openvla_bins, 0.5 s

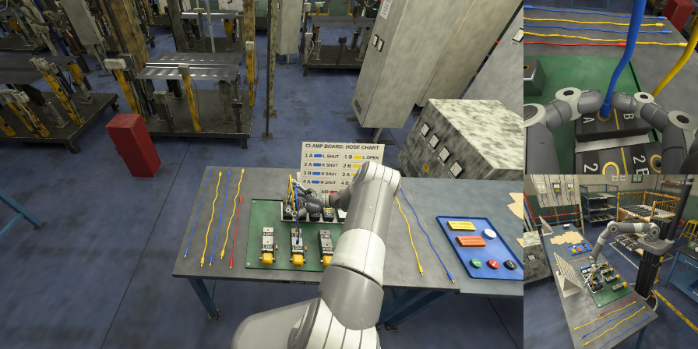R 125 143 1119, -88 12 45, 22 -75 62, 7, tips 0 -21 158, 30 125 157, 0 10 160, -30 125 157. Base. Head -13 45. Camera 994, 0 -70 -71

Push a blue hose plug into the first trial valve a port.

127 135 135 128 128 128 0 128 143 120 128 123 133 128 108 113 128 122 133 128 128 128 128 128
